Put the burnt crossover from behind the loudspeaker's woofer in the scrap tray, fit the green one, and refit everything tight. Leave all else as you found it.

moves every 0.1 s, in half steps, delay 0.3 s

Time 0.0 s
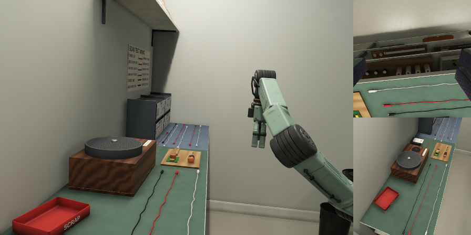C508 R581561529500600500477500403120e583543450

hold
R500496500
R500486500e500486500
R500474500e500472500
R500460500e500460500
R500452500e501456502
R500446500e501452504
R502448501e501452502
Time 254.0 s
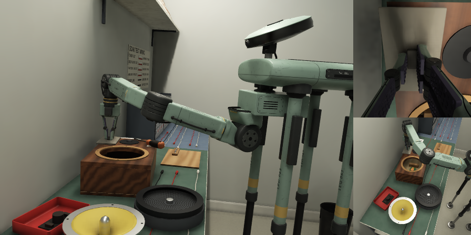C508 R426575583499600501600501503013e484530514

R500472500
R503444495
R520436466
R537452431
R550474400
R558488385e549502387
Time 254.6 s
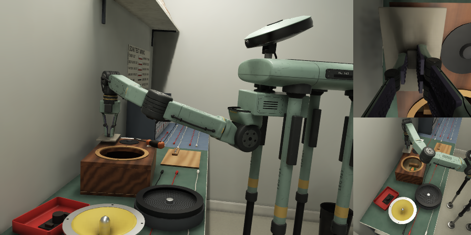C508 R426570582499600501600501503013e484527515

R563498380
R563504380
R563512382499502498500
R555526397
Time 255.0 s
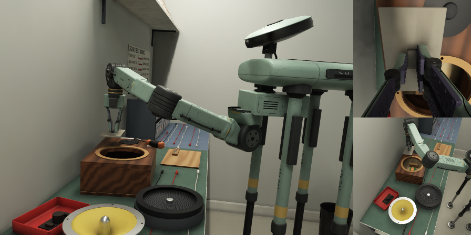C508 R437563562498600501600502503013e496525491

R535554433
R516576471
R503582495
R501572498
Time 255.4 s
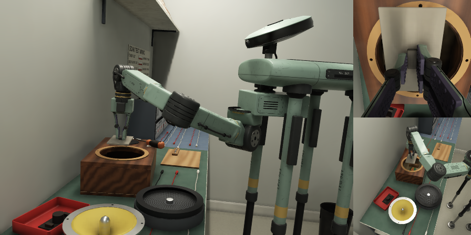C508 R448565542498600501600502502013e507527476

R500562500
R500560500
R500558500
R500552500
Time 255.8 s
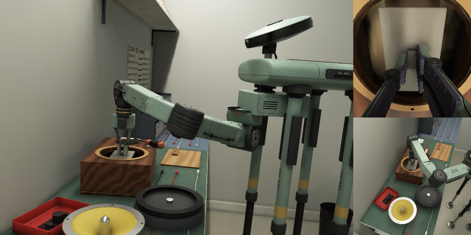C508 R450582538500600500600500502013e509536470

R500530500
R500512500
hold
hold
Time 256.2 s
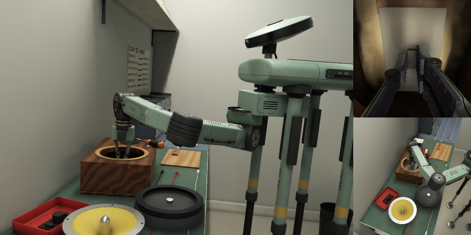C508 R450593538500600500600500502013e509541469

R500500500500500500531
hold
hold
hold
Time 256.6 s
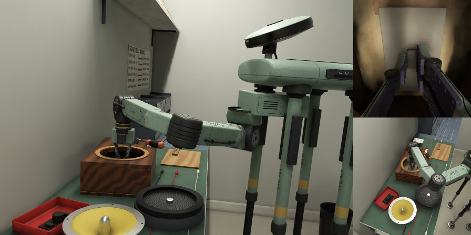C508 R450594538499600500600501502013e509541469

hold
hold
hold
hold
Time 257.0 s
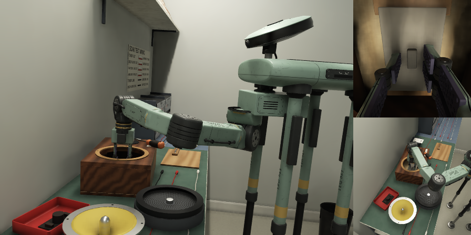C508 R450594538499600500600501502037e509541469

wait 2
R500474500
R500448500
R500432500
R502426501
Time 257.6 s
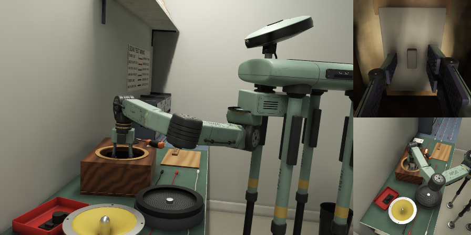C508 R450592538500600500600500502044e509540469

R501414496
R501402482
R504430439e536468481
R508472392e568474456
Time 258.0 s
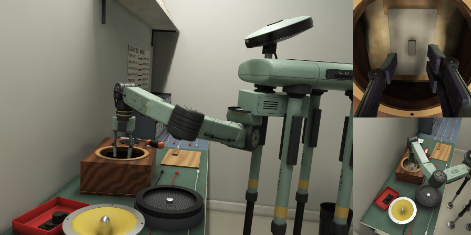C508 R451577538499600500600501502044e510533471

R511506366e582494443
R511516358
R512522362
R510522362e573510460
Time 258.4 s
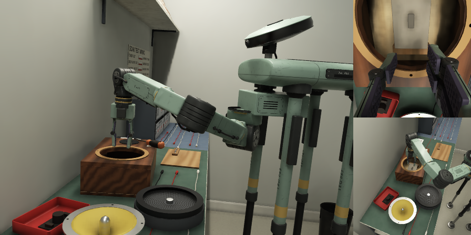C508 R452568523499600500600501502044e516528467

R512524362e572494470
R512524364e563500475
R511528366
R509530366
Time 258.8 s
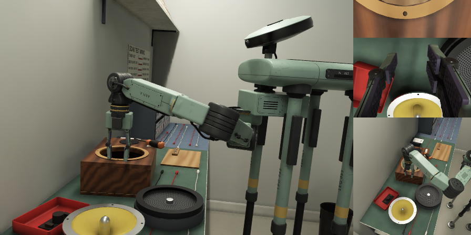C508 R455573491499600501600501502044e536530456

R511532366
R512532364
R511530368
R509528374
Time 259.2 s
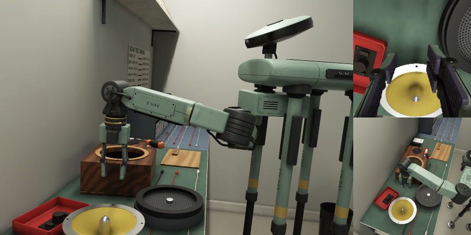C508 R457579463499600501600501502044e546534451

R507524396
R505518427
R502508463
hold
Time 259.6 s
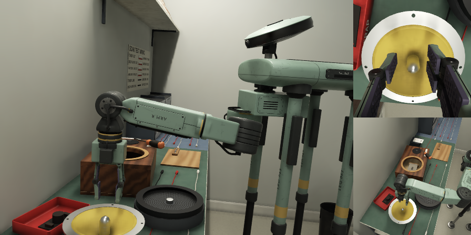C508 R460584438500600501600500502044e548539450

hold
hold
hold
R498522499
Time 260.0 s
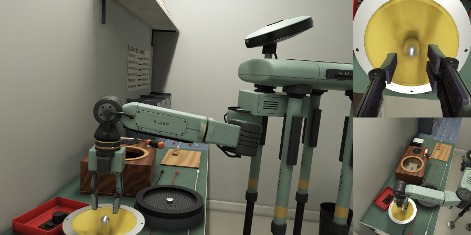C508 R460586433499600501600501502044e548539450

R498544499
R501556498
R500550500
R500540500
